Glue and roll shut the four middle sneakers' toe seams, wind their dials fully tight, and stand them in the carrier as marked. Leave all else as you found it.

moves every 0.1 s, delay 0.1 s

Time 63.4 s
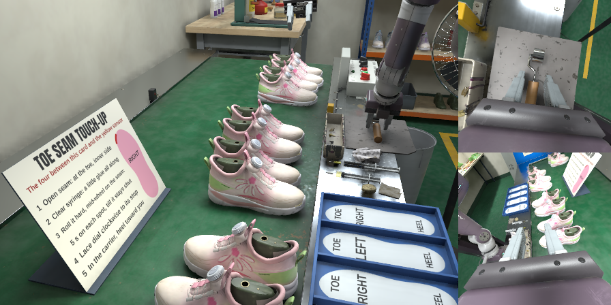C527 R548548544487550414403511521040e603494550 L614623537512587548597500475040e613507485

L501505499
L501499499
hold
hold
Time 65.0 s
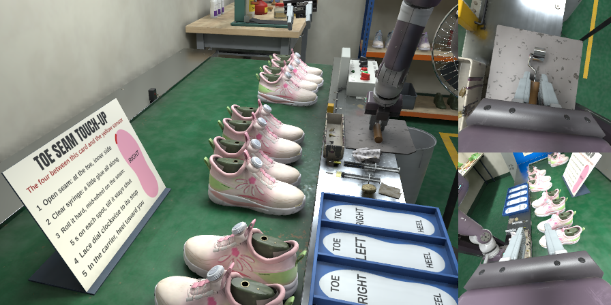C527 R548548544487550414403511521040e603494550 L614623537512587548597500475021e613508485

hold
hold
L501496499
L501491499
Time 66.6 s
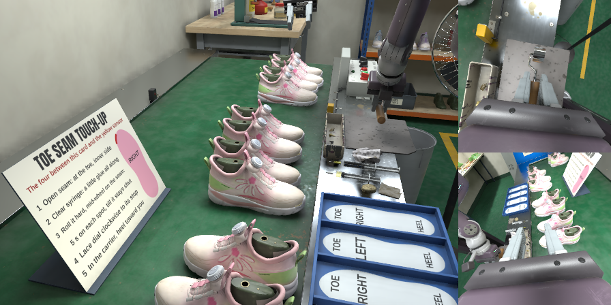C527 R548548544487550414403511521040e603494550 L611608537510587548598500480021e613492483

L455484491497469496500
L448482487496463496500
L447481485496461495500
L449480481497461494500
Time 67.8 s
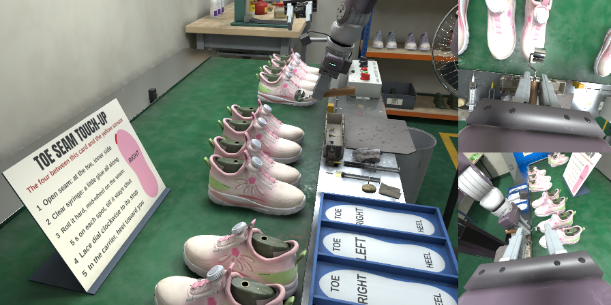C527 R548548544487550414403511521040e603494551 L558589511478596519512484598021e595477465

L481489468499461490500
R501500496 L484491469499461490500
R502501493 L487492469499462490500
R502505484 L491492470499462490500
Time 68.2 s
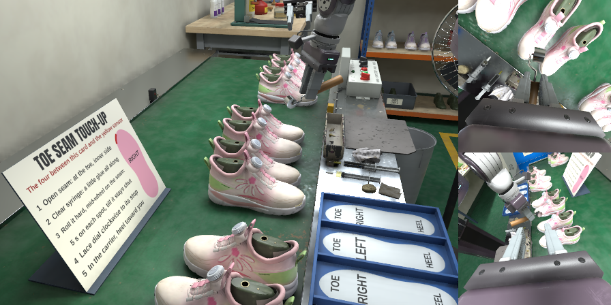C527 R548548543487550414403511521040e603494550 L550585498485599506455488589021e588475460

R503510474 L494491472499462489500
R503514464 L496492474498462489500
R504516459 L497492476499464488500
R504517457 L498493481499469490500
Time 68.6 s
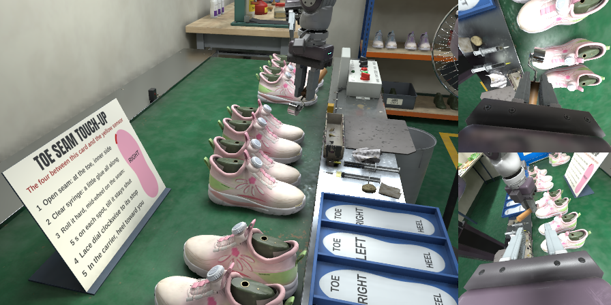C527 R549553531487550414403511521040e604491543 L547582487500600500414500551021e583474454

R503517457 L500494485499475492500
R503517459 L501495491499484495500
R504516463 L501497495500493497500
R504512471 L501499497500498499500
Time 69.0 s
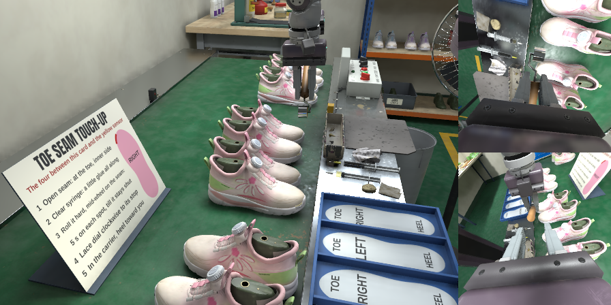C527 R550561514487550414403511521040e604490535 L546580482510599500403510522021e580474452

R502507481
R501502490
hold
hold
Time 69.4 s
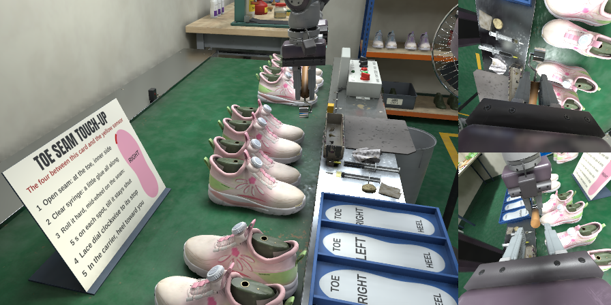C527 R550564507487550414403511521040e603490532 L546580482511599501403510522021e580474452

hold
R500500497500501501500
R499500494
R497502488
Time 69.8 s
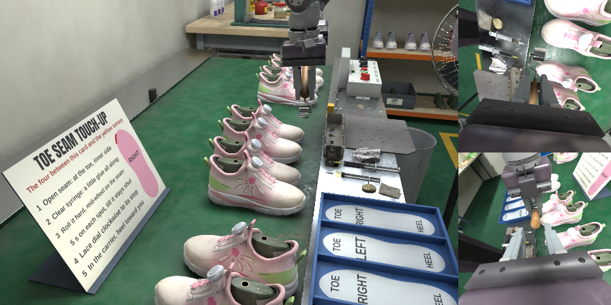C527 R550564507486550414403510522040e604490532 L546580482511599501403510522021e580474452

R496504483499501501500
R496508479
R496510476
R496512475
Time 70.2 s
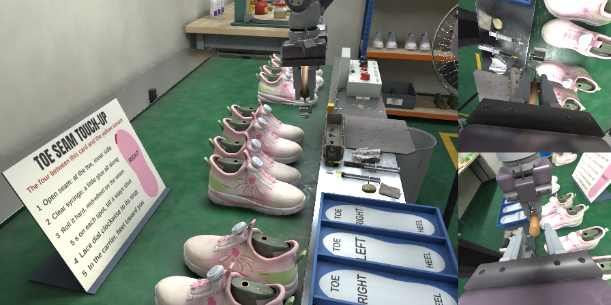C527 R548567500485549414403510522040e602492528 L546580482511599501403510522021e580474452

R497512476
R497511479
R498508483
R499504489
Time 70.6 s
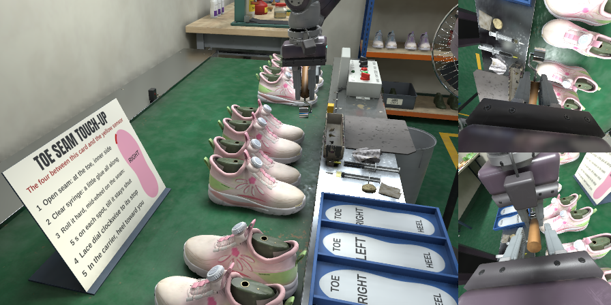C527 R546572490485549414403510522040e600494524 L546580482511599501403510522021e580474452

R500502493
hold
hold
R501499500500500500460
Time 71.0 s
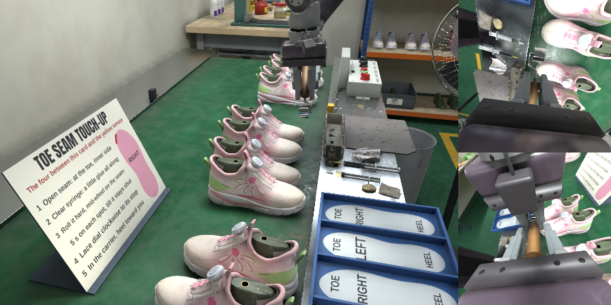C527 R546573488485549414403510522040e599495523 L546580482511599501403510522021e580474452

hold
R501499499
L501498499
hold
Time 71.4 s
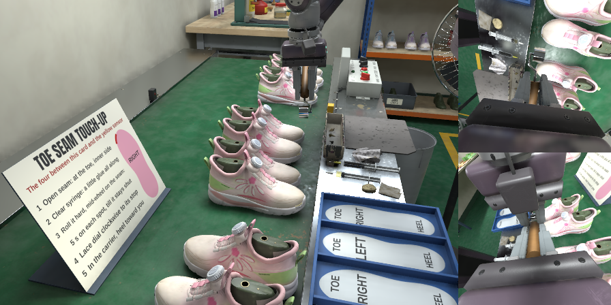C527 R546573488485548414403510522022e599495523 L546580482511599501403510522021e580474452

hold
hold
hold
L502499499500500500540
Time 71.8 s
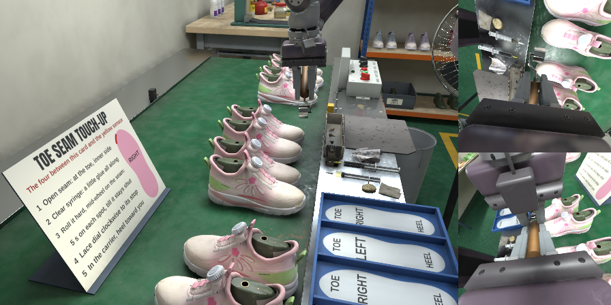C527 R546573488485548414403510522022e599495523 L546580482511599501403510522021e580474452

L502499499500500500540
L501499499500500500528
hold
hold
